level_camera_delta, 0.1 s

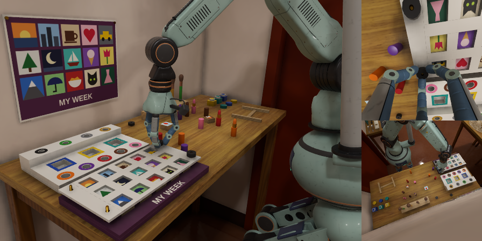R -50 315 725, -1 100 0, -96 -1 -30, 19, tips 0 -16 147, 17 8 146, -15 10 146. Base. Camera 370, 1 33 94, 100 -4 0

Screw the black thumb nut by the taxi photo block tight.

R499500501499559500485t500511495i486494493m510491494 B500500500
